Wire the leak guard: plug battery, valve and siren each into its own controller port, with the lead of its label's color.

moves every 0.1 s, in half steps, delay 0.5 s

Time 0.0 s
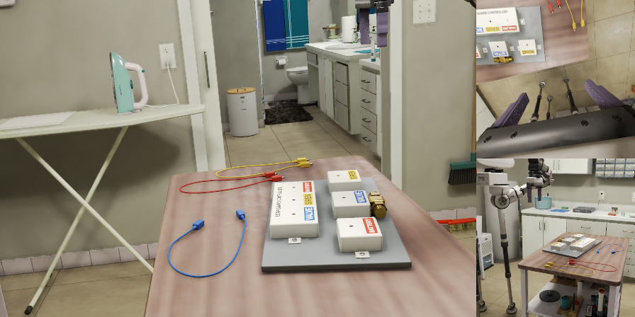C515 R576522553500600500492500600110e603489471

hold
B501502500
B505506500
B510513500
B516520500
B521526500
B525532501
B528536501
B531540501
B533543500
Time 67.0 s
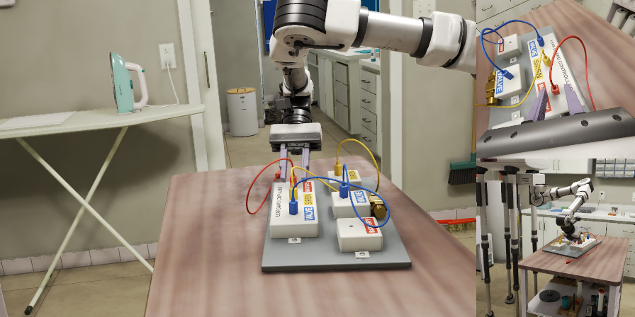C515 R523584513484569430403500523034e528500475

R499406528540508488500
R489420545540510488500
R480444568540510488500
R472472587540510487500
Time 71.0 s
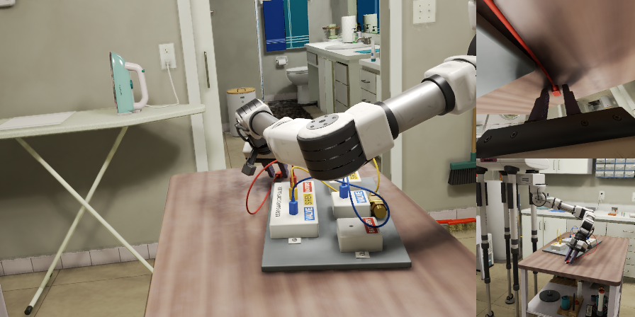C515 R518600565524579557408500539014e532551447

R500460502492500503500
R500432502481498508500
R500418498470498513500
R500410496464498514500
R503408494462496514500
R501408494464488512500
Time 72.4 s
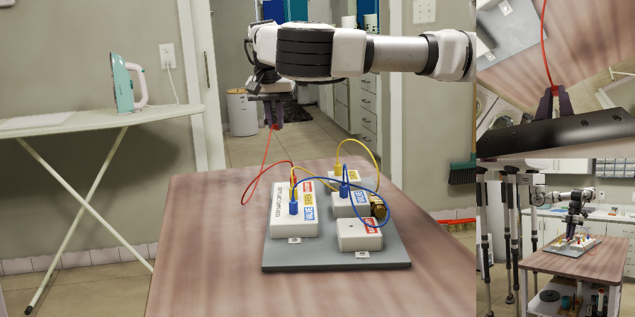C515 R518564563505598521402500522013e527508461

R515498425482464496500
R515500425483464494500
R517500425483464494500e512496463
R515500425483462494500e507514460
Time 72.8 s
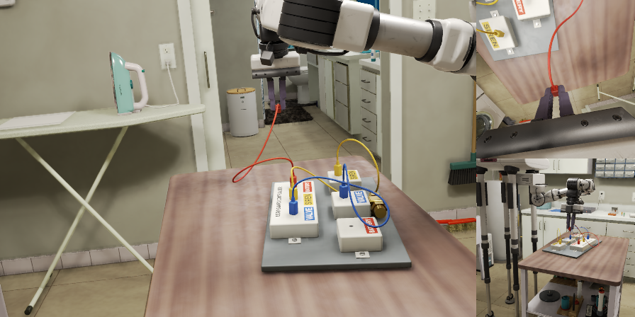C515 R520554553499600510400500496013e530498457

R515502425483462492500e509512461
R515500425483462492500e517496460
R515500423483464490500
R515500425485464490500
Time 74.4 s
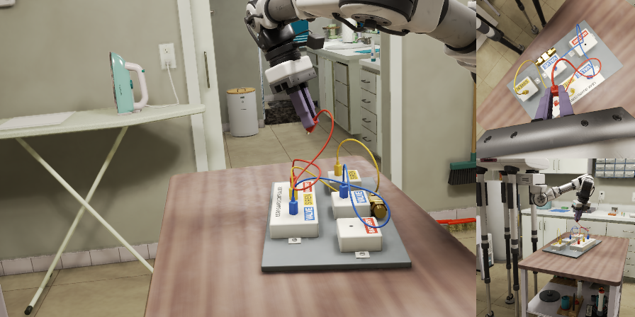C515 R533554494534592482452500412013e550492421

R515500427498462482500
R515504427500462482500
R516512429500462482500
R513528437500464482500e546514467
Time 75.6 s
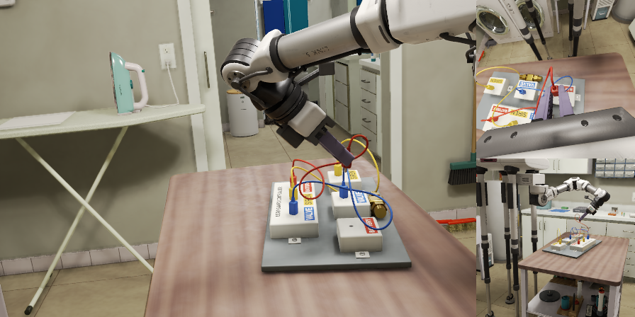C515 R541564455567572519528500404013e576501397

hold
R500500500500500500500
hold
hold
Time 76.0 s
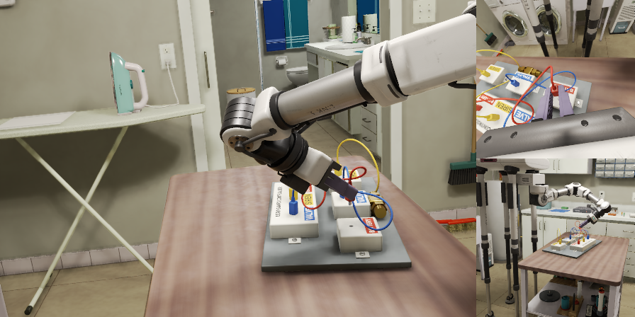C515 R542576454571562532541500409013e574510395

hold
R502512502
R504522502
R504526502
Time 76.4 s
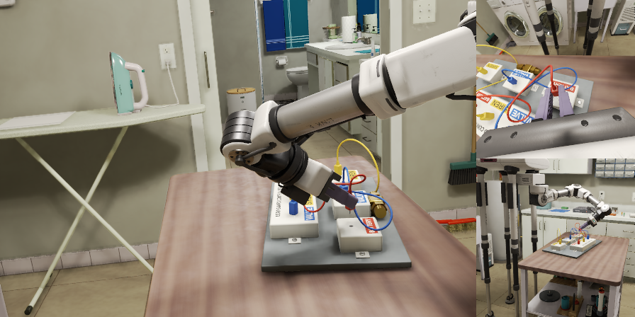C515 R542578455572562532541500409013e574511395

R502522500
R500518500
R500516500
R500514500
R500514500
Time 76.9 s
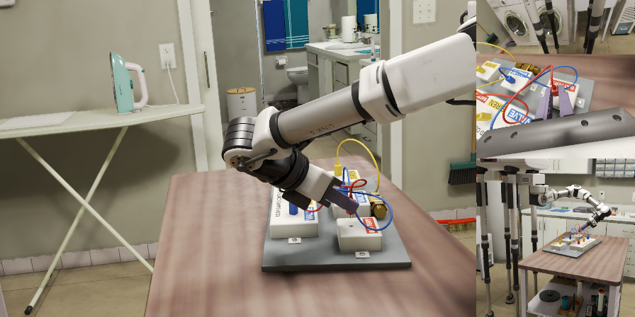C515 R542582455572562532541500409013e573513395

R500520500
R502524498
R502526498
R502524498
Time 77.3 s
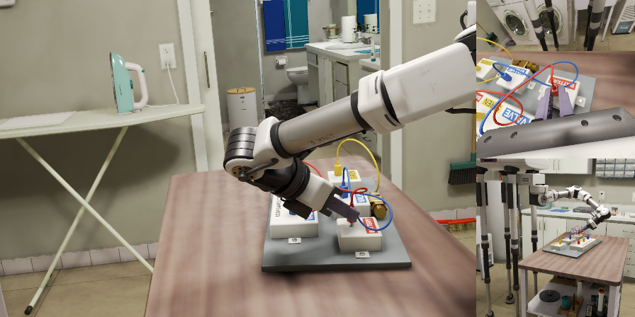C515 R542584455572561532541500409013e573515395

hold
hold
R502516498
R504508498
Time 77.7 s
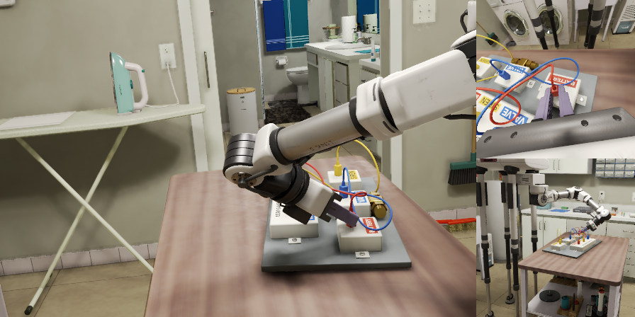C515 R542586455572561533541500409013e572516395

R504502498
R502498498
R502496498
hold
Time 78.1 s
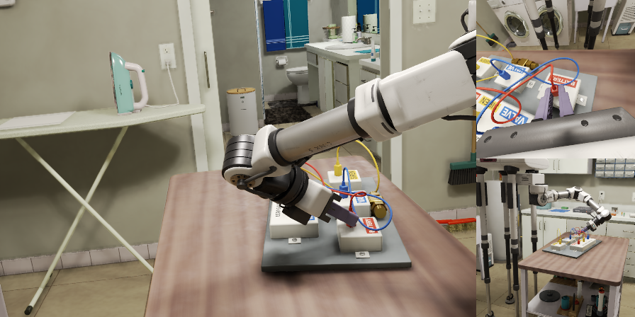C515 R542586455573560533541500409013e571517396

hold
R502496498500500500521
hold
hold
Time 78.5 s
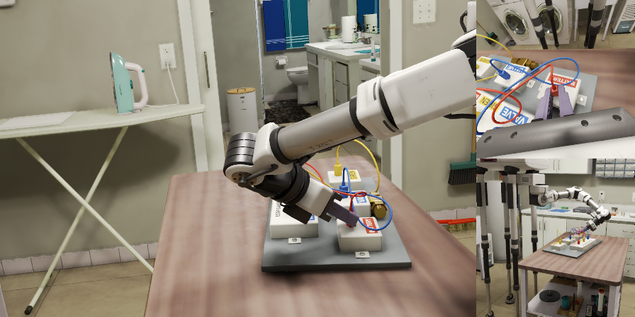C515 R542586455572562532541500409013e572516395

hold
hold
hold
hold
hold
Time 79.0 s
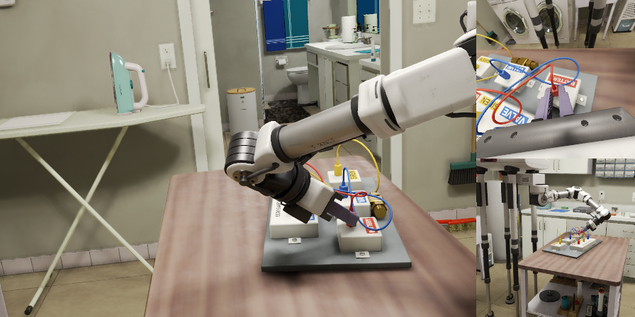C515 R542586455571562533541501409013e573516395

hold
hold
R487490494
R471476487498500502500
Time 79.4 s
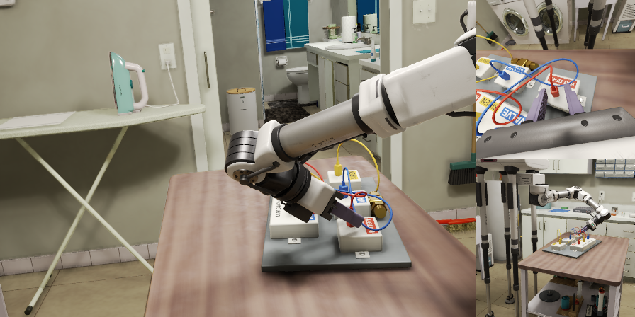C515 R542586455572562532541500409034e573515395

R454456481494500513500
R448442476489500527500
R450430478484500534500
R460424481484500536500
R473428489486500533500
R485436492487500529500
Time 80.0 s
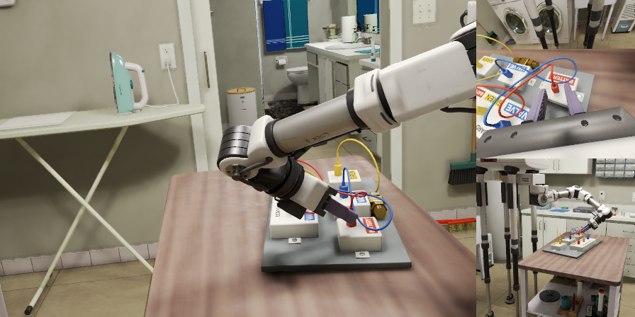C515 R537582453570564531541500409034e572513396

R492452497490500521500e528464499
R496468500494500513500e519488496
R498486500e511500495
R500496500500500502500e504502498
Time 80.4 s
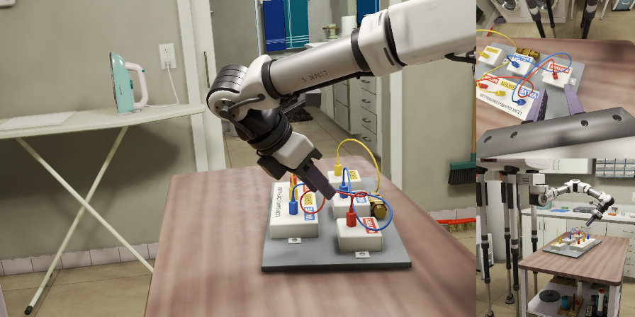C515 R529567449552582524541500409034e577498397

hold
hold
hold
hold
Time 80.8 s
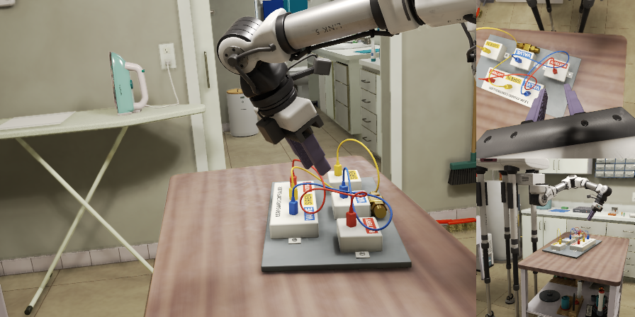C515 R528560449543588520541500409034e582494397

hold
hold
hold
hold
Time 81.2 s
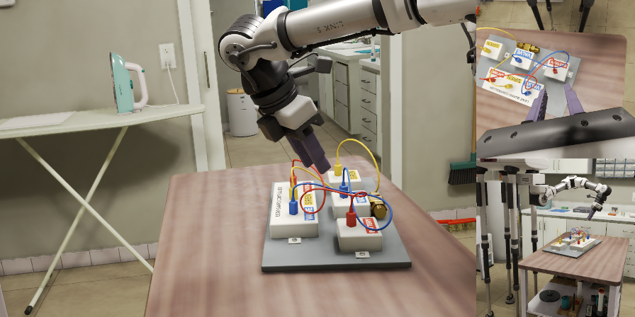C515 R528560449542588519541500409034e582494396

hold
hold
hold
hold
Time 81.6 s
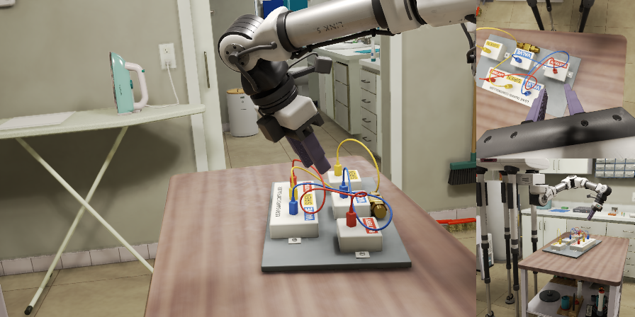C515 R528560449542588519541500409034e582494396

hold
hold
hold
hold
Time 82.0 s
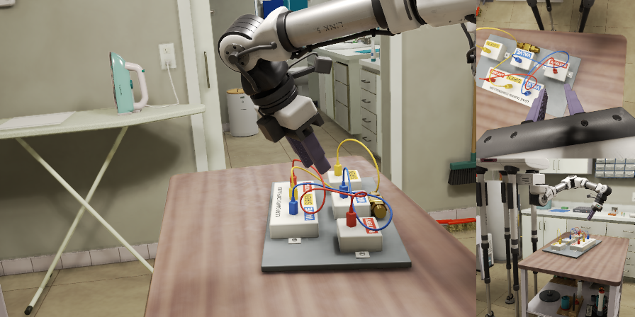C515 R528560449542588519541500409034e582494396

done
